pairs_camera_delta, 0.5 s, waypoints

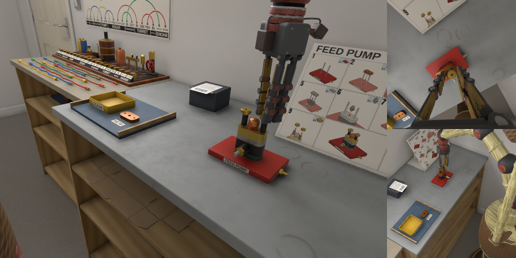R 163 -42 529, -5 89 45, 30 44 -85, 32. Camera 1194, 6 -89 -45

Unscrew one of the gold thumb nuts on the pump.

position x=+0 y=-1 z=+0 rotation rx=-2.1 ry=+30.7 rz=+15.4
